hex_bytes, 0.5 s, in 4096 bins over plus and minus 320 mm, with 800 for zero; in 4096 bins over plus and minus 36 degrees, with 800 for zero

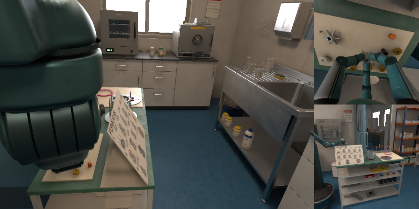R -337 573 749, 0 100 0, -24 0 -97, 12, tips 0 -14 152, 13 7 152, -13 7 152. Base. Camera 655, 2 43 90, 100 -5 0

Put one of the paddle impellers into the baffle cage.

8B379452D7EF7E88C7FFB800800800800800800800800800800800800
